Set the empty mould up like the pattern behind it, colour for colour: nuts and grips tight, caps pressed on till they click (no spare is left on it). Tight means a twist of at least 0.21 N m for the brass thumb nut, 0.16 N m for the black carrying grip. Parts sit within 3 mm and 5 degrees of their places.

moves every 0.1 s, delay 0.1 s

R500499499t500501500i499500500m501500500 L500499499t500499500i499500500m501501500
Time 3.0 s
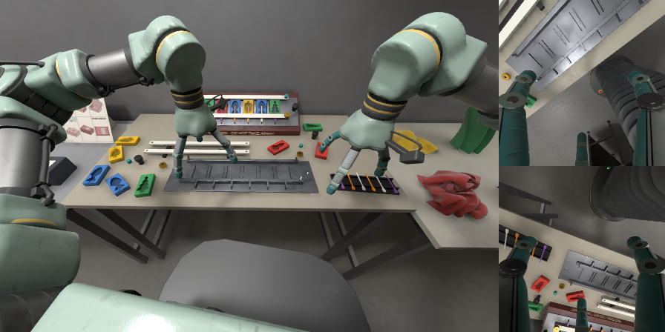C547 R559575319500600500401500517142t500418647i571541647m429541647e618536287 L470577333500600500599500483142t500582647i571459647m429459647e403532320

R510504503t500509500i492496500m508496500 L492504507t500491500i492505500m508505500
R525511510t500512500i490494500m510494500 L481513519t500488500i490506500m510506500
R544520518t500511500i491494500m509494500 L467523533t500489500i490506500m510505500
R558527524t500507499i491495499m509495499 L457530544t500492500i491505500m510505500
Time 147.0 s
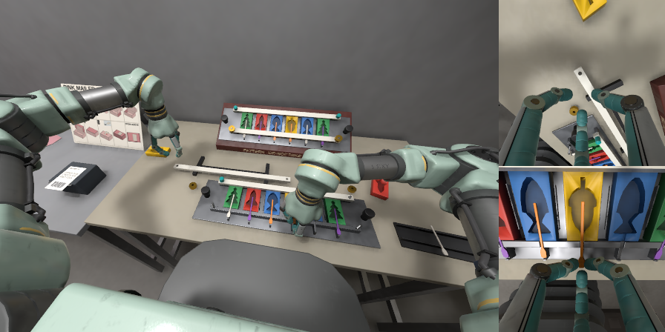C547 R535620303500600500578500437009t500486646i511506646m490506644e605560300 L429605370500600500516500599034t500525647i522488647m478488647e388543312

R501518499
R500512499
hold
hold
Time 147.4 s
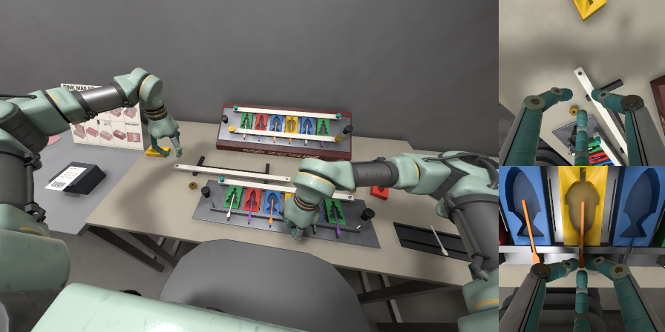C547 R535626303500600500578500437009t500486646i511506646m490506644e605564299 L429605370500600500516500599034t500525647i522488647m478488647e388543312

hold
hold
Rt500502499i498497499m499501500
R501498499t500501500i499500500m500499500
Rt500498500i501501500m499501500
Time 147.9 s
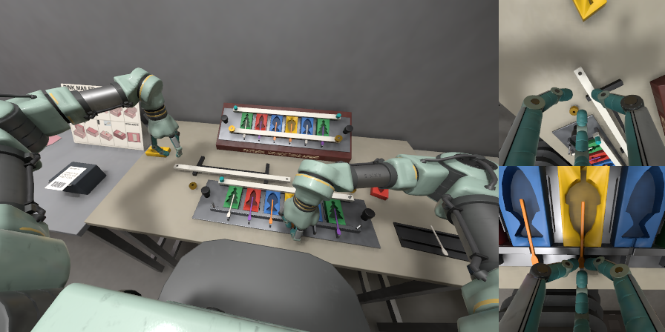C547 R535627303500600500578500437010t500486646i511506646m489506644e605564299 L429605370500600500516500599034t500525647i522488647m478488647e388543312

Rt500497500i503501500m498501500
R501498499t500496499i504501499m496503500
R501496499t500495500i506503500m495503501
R501490498t500495501m495503502
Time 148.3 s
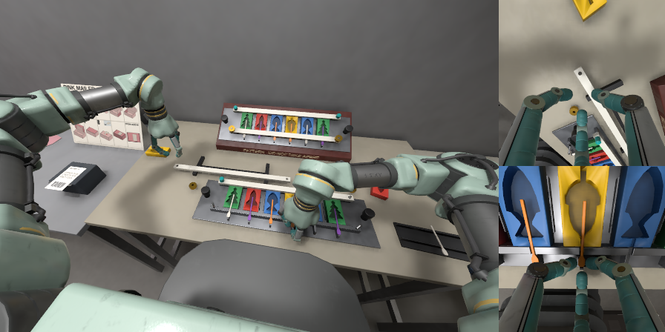C547 R535626303500600500578500437017t500483646i514508646m487508644e605564299 L429605370500600500516500599034t500525647i522488647m478488647e388543312

R502481498i504503501m496502502
R508470497
R518463496m498501501
R539466492
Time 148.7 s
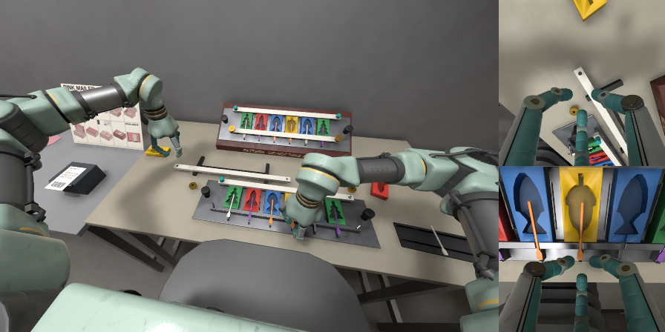C547 R536620303500600500578500437026t500478647i519511647m482510646e606561299 L429605370500600500516500599034t500525647i522488647m478488647e388543312

R561475488500501500500
R577486484500502500500
R583493483500502500500
R585497482500502500500
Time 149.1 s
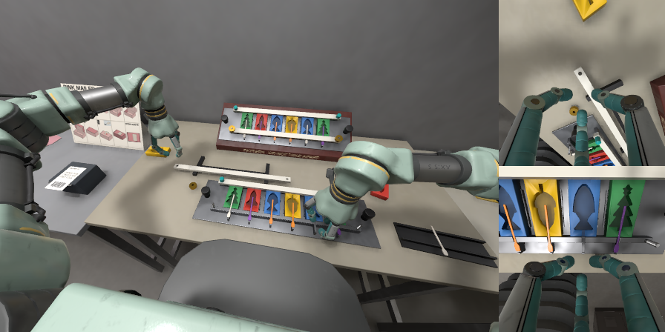C547 R555612300500600500577500436027t500478647i519511647m482511646e621553287 L429605370500600500516500599034t500525647i522488647m478488647e388543312

R584498483500502499500
R584499483500502499500 L500499499
R584499483500502499500
R585499483500502500500
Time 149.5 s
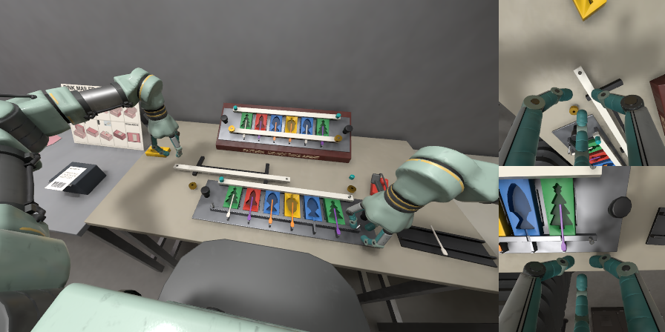C547 R582612295500600500576500434027t500478647i519511647m482511646e639551259 L429605370500600500516500599034t500525647i522488647m478488647e388543312

R585499483500502500500
R585499483500502499500
R584499483500502499500
R584500483
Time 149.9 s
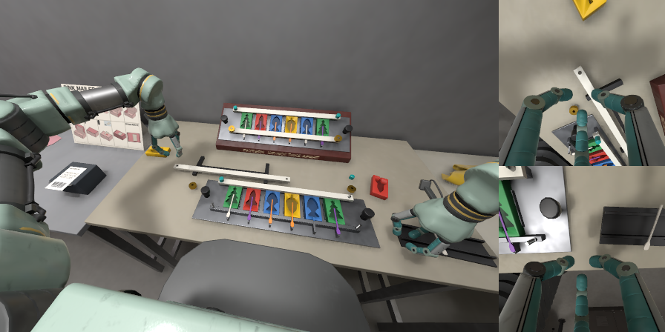C547 R610612289499600500574501433027t500478647i519511647m482511646e645551231 L429605370500600500516500599034t500525647i522488647m478488647e388543312

R582502483500502499500
R570511485
R555518488
R533517492
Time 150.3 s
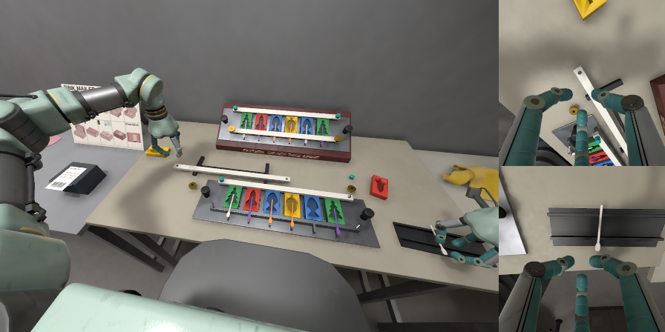C547 R635614284499600500572501431027t500478647i519511647m482511646e645552215 L429605370500600500516500599034t500525647i522488647m478488647e388543312

R516510496
hold
R500500499
hold
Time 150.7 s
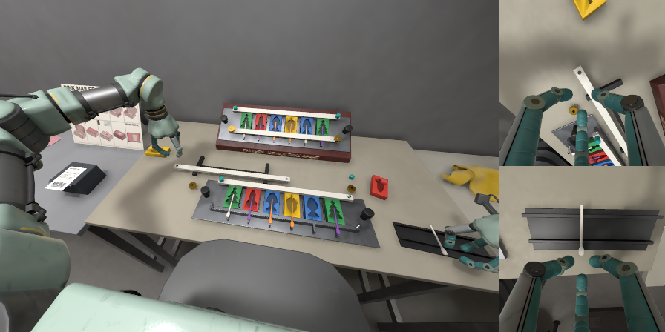C547 R641618283500600500573500431027t500478647i519511647m482511646e645552213 L429605370500600500516500599034t500525647i522488647m478488647e388543312

hold
R499501499500501500500t500502499i498499499m502499499
R498503500t500505498i494497498m506497498
R498505500t500502499i498499499m501499499
R498506500500501500500t500503499i496497498m504498498
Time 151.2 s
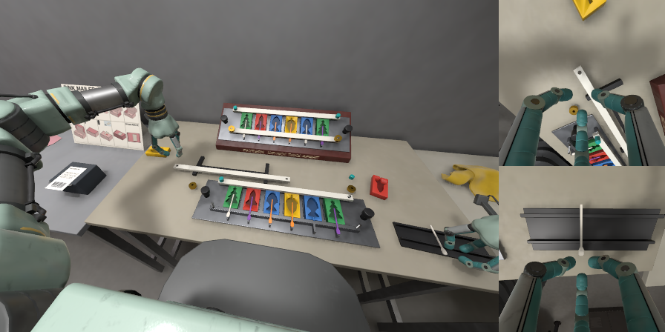C547 R641619283500600500572500430020t500481646i516509646m485509645e645552213 L429605370500600500516500599034t500525647i522488647m478488647e388543312

R499507499t500500501i501500501m499500501
R499508499t500501500i498499500m501499500
R499511499t500502499i497498499m503498499
R499514499t500500501i499500500m500500501
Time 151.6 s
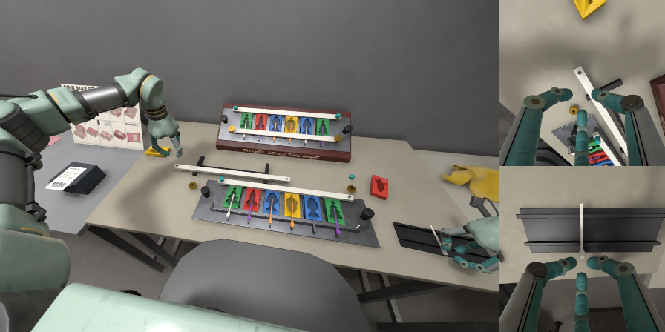C547 R641622283500600500571500430018t500482646i515508646m485508645e645553213 L429605370500600500516500599034t500525647i522488647m478488647e388543312

R499516499t500502499i497499499m503499499
R499515499t500498501i503502501m497502501
R499510499i503502502
hold
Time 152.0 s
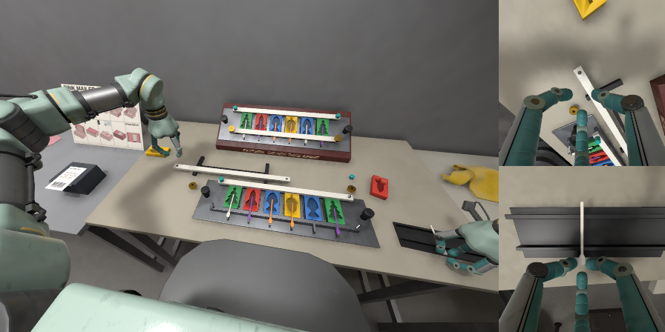C547 R641627283500600500571500430017t500483646i514508645m486508645e645553214 L429605370500600500516500599034t500525647i522488647m478488647e388543312

Rm499501501
Rm500500501
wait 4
R499498500
hold
hold
R499499500t500504500i495497500m504497500
hold
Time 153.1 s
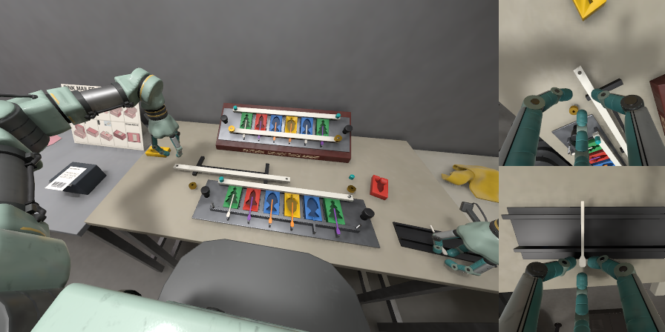C547 R641628283500600500571500430021t500481646i516510647m484509647e645553214 L429605370500600500516500599034t500525647i522488647m478488647e388543312

R499500499t500504500m504498500
Rt500502499i496497498m504498498
Rt500504498i494496496m506497497
R499497499
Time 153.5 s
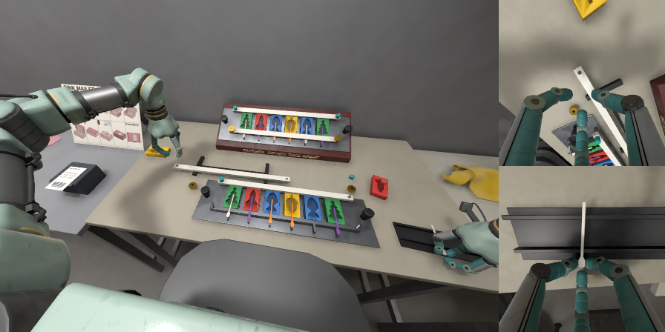C547 R640628283500600500571500430011t500485646i512507647m489507646e645553214 L429605370500600500516500599034t500525647i522488647m478488647e388543312

R499491499t500504499i496497498
R498482499
R494471500
R485464502i497496498
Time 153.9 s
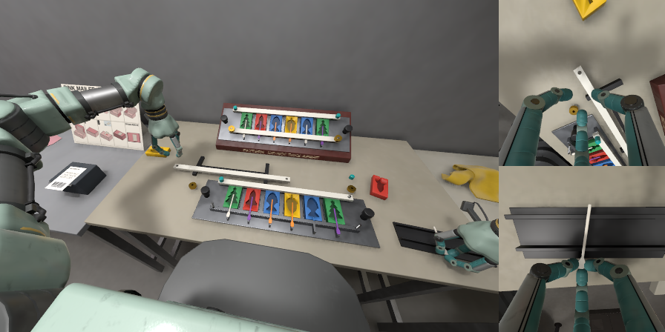C547 R640626283500600500571500430007t500486646i510507646m493504644e645553214 L429605370500600500516500599034t500525647i522488647m478488647e388543312

R464466506500499500500
R443473510500498500500
R427484513
R421492515499498500500e501497549 Le503501502
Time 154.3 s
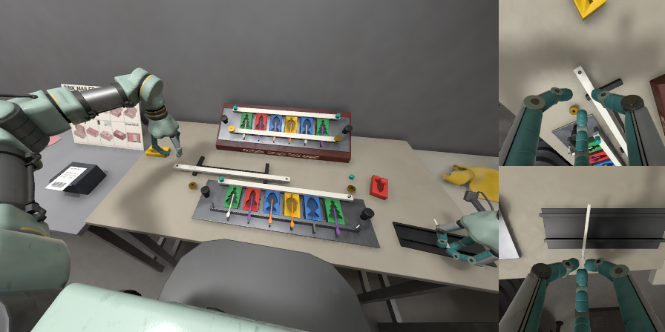C547 R631616285500600501572500431007t500487646i510507646m493504644e645552216 L429605370500600500516500599034t500525647i522488647m478488647e388543312

R419497515499498500500
R418498514500498500500i498495498
R418498514500498500500
R418499513500498501500
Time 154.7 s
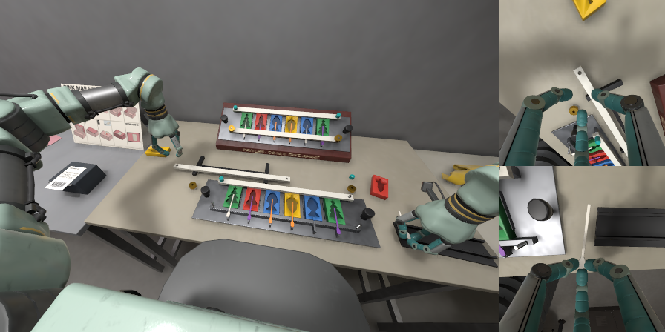C547 R606614291501600500573499432006t500487646i510507646m493504644e645551232 L429605370500600500516500599034t500525647i522488647m478488647e388542312

R418499514500498501500
R418500514500498501500
R417500515500498501500
R419501514500498501500
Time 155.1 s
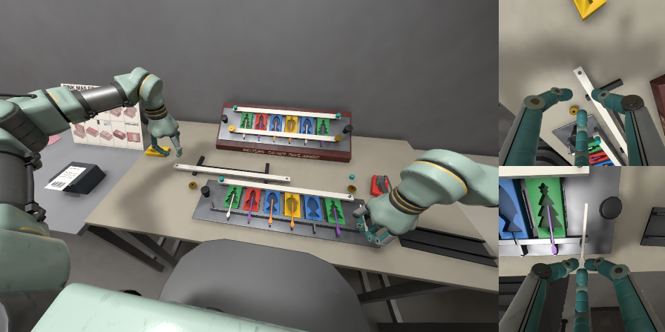C547 R579614296501600500575499434006t500486646i510507646m493504644e639552259 L429605370500600500516500599034t500525647i522488647m478488647e388542312

R429508512
R444514509
R465514504500499501500
R483508501
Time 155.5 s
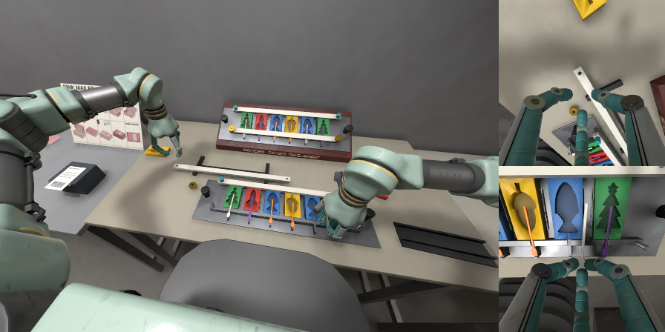C547 R556616300501600499576499435006t500486646i510507646m493504644e624555283 L429605370500600500516500599034t500525647i522488647m478488647e389542312

hold
hold
hold
hold
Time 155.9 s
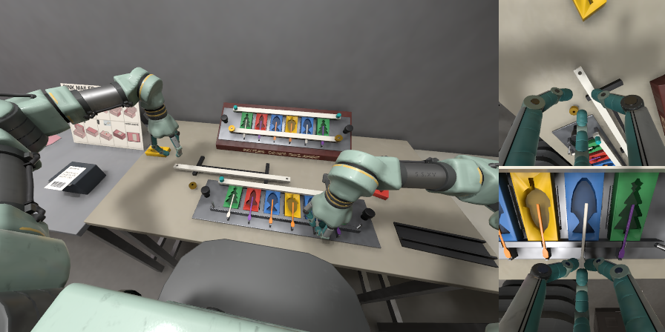C547 R551619301500600499577500436006t500486646i510507646m493504644e620558287 L429605370500600500516500599034t500525647i522488647m478488647e388542312

hold
hold
R502499499
hold
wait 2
